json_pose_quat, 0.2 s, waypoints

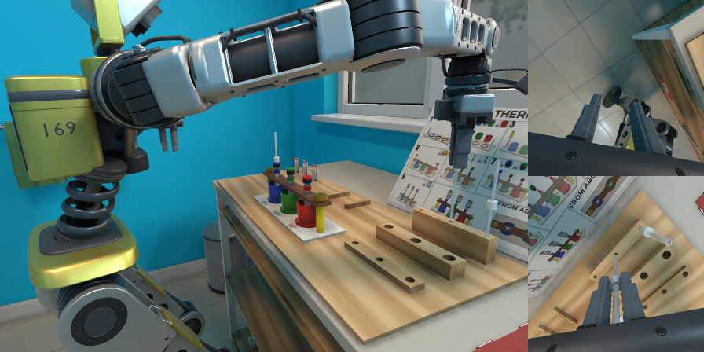R 527 -437 183, 0 0 -100, -77 -64 0, 13. L 270 410 152, 0 0 -100, 49 -87 0, 36. Base. Camera -92 -671 325, 56 78 -26, 80 -59 -5
{"right": {"position": [0.527, -0.437, 0.183], "rotation": [0.000, -0.906, 0.424, 0.000], "gripper": 0.013}, "left": {"position": [0.270, 0.410, 0.152], "rotation": [0.000, -0.968, -0.251, 0.001], "gripper": 0.036}, "base": [0.000, 0.000, 0.000]}

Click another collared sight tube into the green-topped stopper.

{"right": {"position": [0.519, -0.412, 0.217], "rotation": [-0.001, -0.906, 0.424, 0.001], "gripper": 0.007}}
